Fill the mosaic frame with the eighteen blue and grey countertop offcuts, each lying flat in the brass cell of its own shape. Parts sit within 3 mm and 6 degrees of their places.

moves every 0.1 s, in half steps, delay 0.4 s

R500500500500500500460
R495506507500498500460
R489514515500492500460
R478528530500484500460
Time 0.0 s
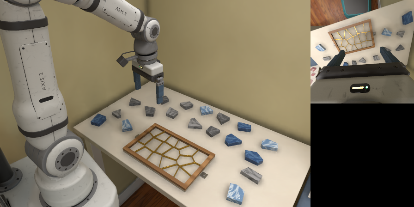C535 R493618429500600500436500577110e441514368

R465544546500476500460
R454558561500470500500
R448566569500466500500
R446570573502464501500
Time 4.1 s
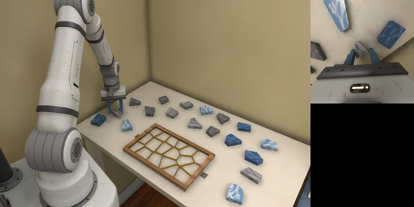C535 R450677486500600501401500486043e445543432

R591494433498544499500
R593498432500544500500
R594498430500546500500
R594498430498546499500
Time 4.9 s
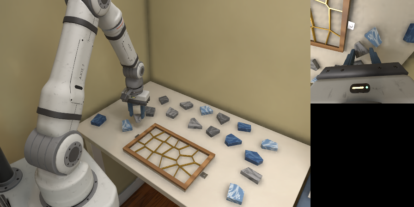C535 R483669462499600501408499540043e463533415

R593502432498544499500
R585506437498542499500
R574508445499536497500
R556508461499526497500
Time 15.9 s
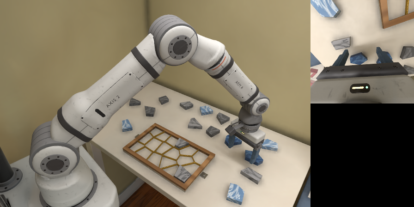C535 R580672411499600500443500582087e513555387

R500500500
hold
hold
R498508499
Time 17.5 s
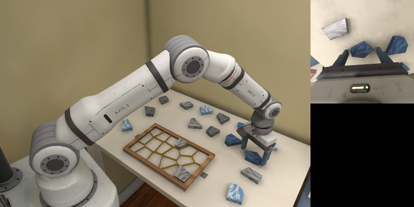C535 R591679414501600501451500587085e520566389

R500498500500500500490
R500488500500500500490
R498476499
R488468501500510500500
R475464502500524500500
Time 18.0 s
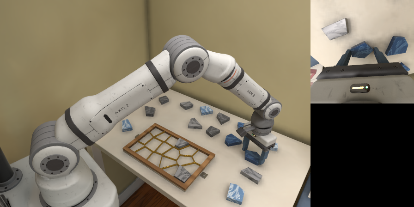C535 R591679414500600500451500587072e520566389

R456466507500542500500
R437472509500560500500
R423484510499574502500
R414492512499580502500
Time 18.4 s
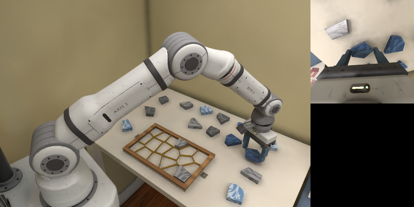C535 R590675414500600500454500589072e518563389

R412498512500584500500
R410498511500586500500
R410498511502586501500
R411498513502586501500
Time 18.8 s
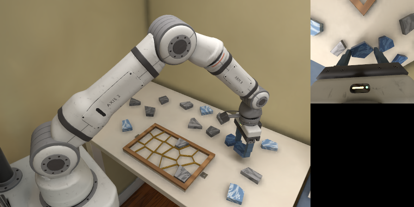C535 R575669416500600500502500600072e508550390

R411500513499586502500
R412502512499584502500
R419504510500578500500
R431506509500568500500
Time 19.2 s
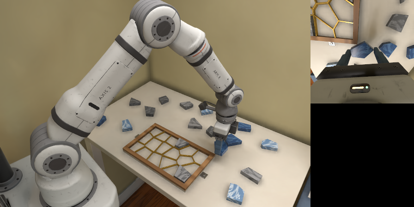C535 R558669419501600500555499583072e501543391

R448508508500550500500
R467506505500532500500
R484502502502516501500
R496500500
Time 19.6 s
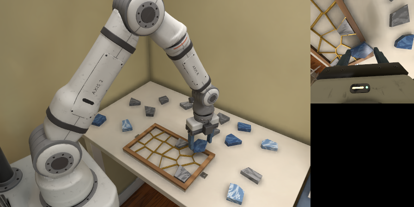C535 R539670421501600500594500535072e492537393

hold
hold
R501504498
R501510498
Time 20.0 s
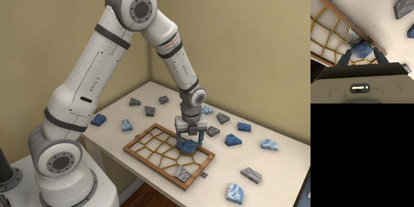C535 R531671422500600500600500509072e489535395

R500516500
R500516500
R500516500
R500514500
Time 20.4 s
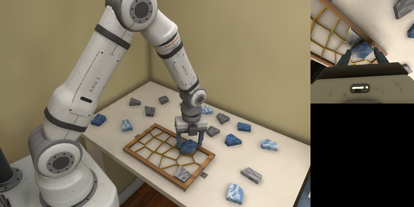C535 R531672422500600500600500509072e489535395

R500510500
R500506500499500502510
R500502500500500500505
hold
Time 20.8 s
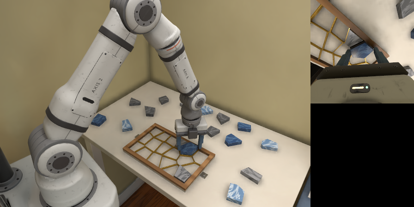C535 R531676422500600500600500509072e491537396

hold
R500496500
R500488500
R502480501
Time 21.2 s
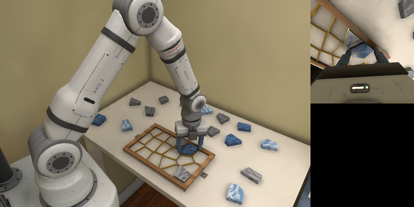C535 R531677422500600500600500509076e492538397

R509478510500496500500
R521480522499490502493
R540484544497482501500
R556488562500474500500
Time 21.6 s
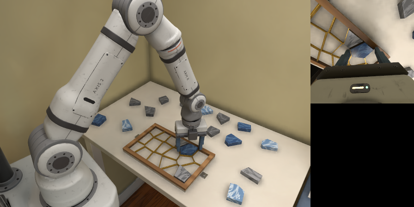C535 R531676422500600500600500509077e492538396

R567494575500470500500
R576498581500466500500
R579500585501464498500
R579502585501464498500
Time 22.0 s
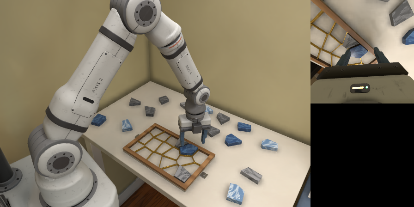C535 R536672427500600500599500516069e491538398

R579502585500464500500
R579504585500466500500
R572508580503468499500
R562510567503472499500
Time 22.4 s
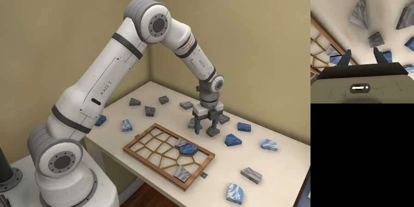C535 R552671445500600499591500540070e498548406

R546508549501480498500
R529506533501488498500
R512502516501494498500
R505500504
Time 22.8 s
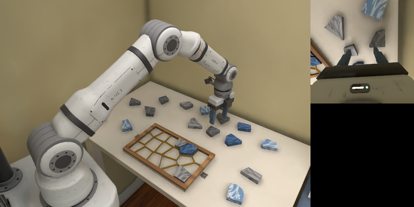C535 R568672463500600499578501563070e506565415

hold
hold
R498508499
R498516499
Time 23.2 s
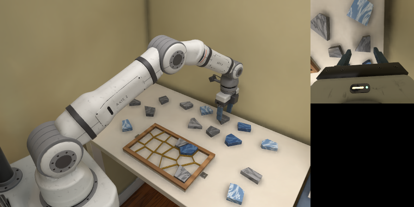C535 R575674471500600499571500571070e510576419

R501518498502500501500
R501516498
R500512500
R499510502
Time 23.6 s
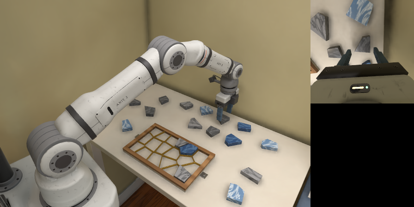C535 R575675471500600500571500571070e510577419

hold
R499502497500500500460
R499500497500500500460
R500500500500500500460
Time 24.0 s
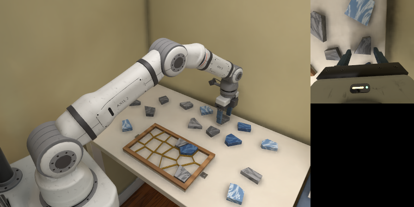C535 R575678471500600500571500571070e510578419

hold
hold
hold
R500498500500500500460
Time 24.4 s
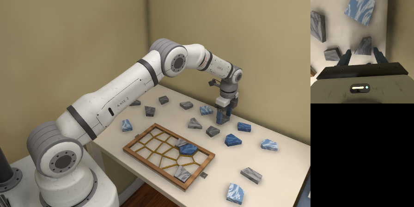C535 R575679471500600500571500571070e511579419

R500498500500500500460
R500500500500500500490
R498500499500500500490
R498498499500500500490
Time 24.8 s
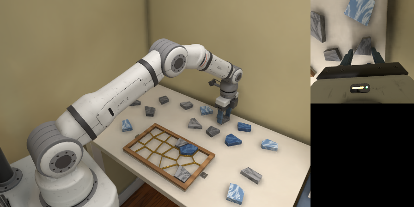C535 R575679471500600500571500571056e511579419

R500488500
R499476497500502500500
R491468485500508500500
R481464470500516500500
R464466447500532500500
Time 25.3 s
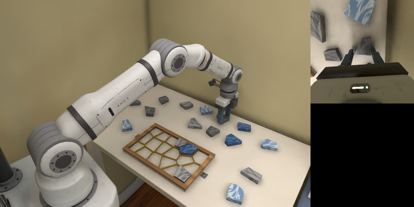C535 R575679471500600500571500571055e511579419

R450474425500544500500
R438484407500554500500
R431492398499560502500
R428496394499562502500
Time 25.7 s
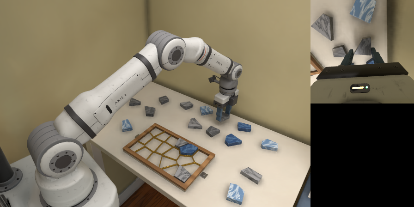C535 R572672466500600500577500564055e509572417

R428498394500564500500
R428498394500564500500
R428498394499562502500
R428500394499562502500
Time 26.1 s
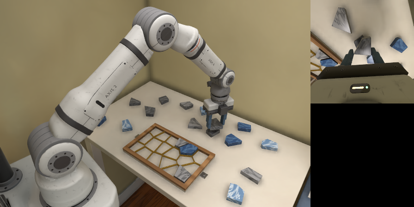C535 R559669446500600501596500527055e502553407

R429502397497562501500
R434504406497558501500
R443508416499550502500
R459508438500536500500
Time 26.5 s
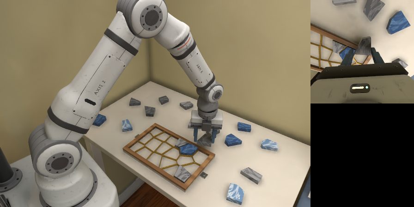C535 R543669423500600501598500479055e494539395

R474506460500524500500
R488504484
R497500497
hold
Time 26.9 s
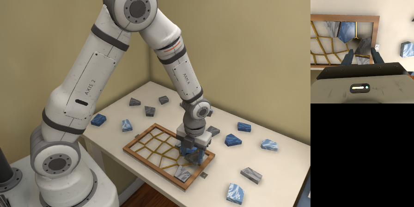C535 R530671403500600500581500442055e489532385

hold
R500506500500502500500
R501512498
R500514500
R500514500
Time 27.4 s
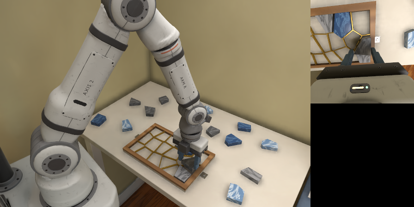C535 R528671400500600500577500436055e488531383

R500516500
R500516500
R500510500
R500506500500500500510
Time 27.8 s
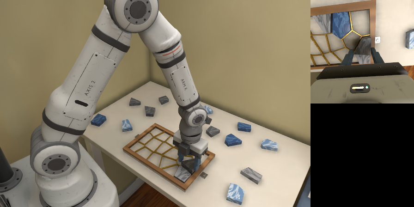C535 R528674399500600500576500435055e490532383

R500502500500500500505
hold
hold
R500498500
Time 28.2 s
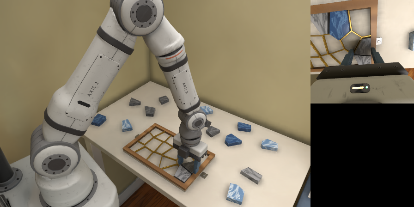C535 R528677399500600500576500435055e492534384

R500488500
R501478498
R508478491500490500500
R521480483500478500518
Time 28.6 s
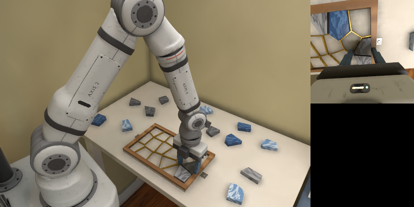C535 R528677400500600500576500435060e493534384

R541484472500462500500
R555488459500446500500
R568494449500434500500
R575498443498428499500
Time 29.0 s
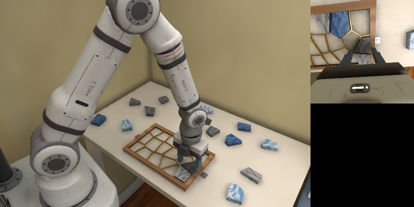C535 R528674399500600500578500438060e491532383

R576502442498424499500
R575504443500424500500
R571508448500430500500
R562510453500438500500
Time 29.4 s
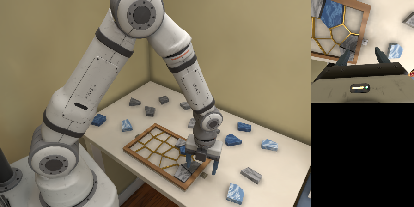C535 R540671391500600501596500471078e494533377

R544510465498454499500
R528508477499470497500
R513504490501486498500
R503500497500496500500
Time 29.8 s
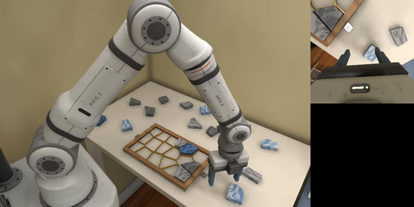C535 R558672377500600500595500531078e504541369

hold
R499500502
hold
hold
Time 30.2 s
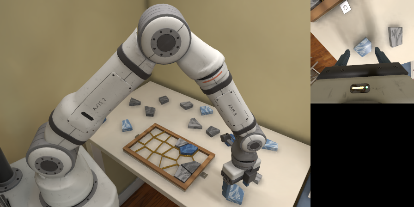C535 R563674373500600500587500549078e506543367

R500506500
R500514500
R499520502
R499520502
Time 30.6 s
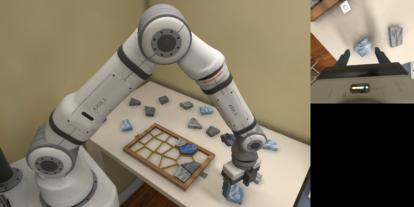C535 R563674373500600500587500549078e506543368

R498514499
R500508500
R500504500
R500502500500500500460
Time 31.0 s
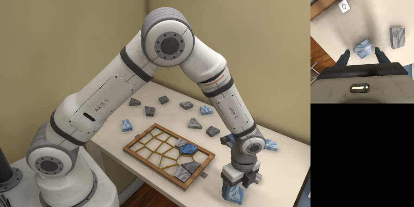C535 R563678374500600500587500549078e508545368

R500500500500500500460
R500500500500500500460
R500500500500500500460
R500500500500500500460
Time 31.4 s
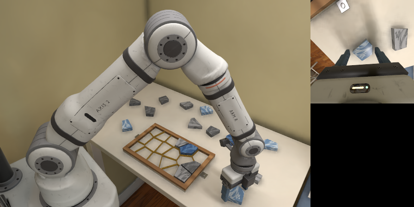C535 R563679374500600500587500549078e509546368

R498500499500500500490
R498498499500500500490
R500488500500500500490
R500478500
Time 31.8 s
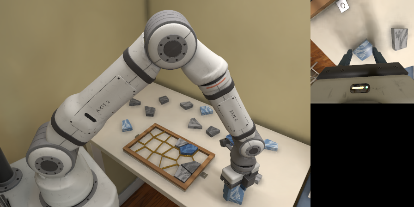C535 R563679374500600500587500549063e509546368

R498468505500490500500
R493462510500478500500
R489466521500460500500
R485474528500442500500
R484484537500428500500
